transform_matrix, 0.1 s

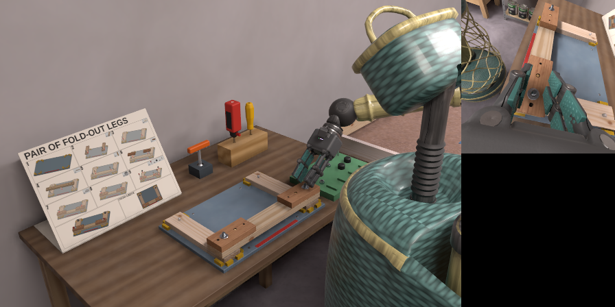R 586 -175 111, -15 75 -64, 98 20 0, 31. Camera -418 644 862, 77 -44 -46, -52 -85 -5
matrix: -0.125 0.980 -0.152 0.586 0.631 0.197 0.750 -0.175 0.766 -0.002 -0.643 0.111; gripper: 0.031

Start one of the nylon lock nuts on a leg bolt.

matrix: -0.222 0.950 -0.220 0.591 0.675 0.313 0.668 -0.185 0.704 0.000 -0.710 0.124
